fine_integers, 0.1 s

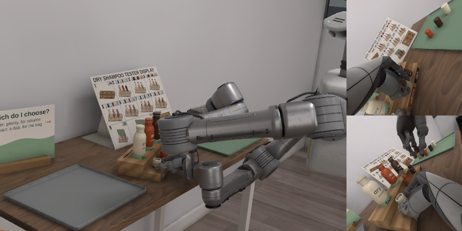R 611 118 881, 95 16 -28, 17 -99 0, 11, tips 16 32 134, 16 70 135, 7 49 68, -11 46 60. L 551 -23 949, 24 20 -95, -83 55 -10, 11, tips 16 -36 134, 26 -65 136, 6 -63 135, -11 -47 60. Base. Camera -22 1462 1497, 39 -88 -28, -90 -42 7
61083,11752,88109,-24248,-2044,-18245,1083,1562,3236,13354,1628,6991,13511,731,4887,6758,-1081,4615,5989,55141,-2272,94864,-13525,24815,816,1138,1623,-3635,13391,2609,-6533,13560,591,-6253,13489,-1073,-4675,6042,0,0,0

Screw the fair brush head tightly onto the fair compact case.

61116,11770,88028,-24250,-2022,-18243,0,1658,4812,12957,1849,5577,13094,729,4848,6785,-1078,4592,6026,57183,3252,95267,-14218,24553,1036,37,1711,-5219,12913,2394,-5467,13184,597,-5763,13260,-1071,-4607,6076,-6,1,-1
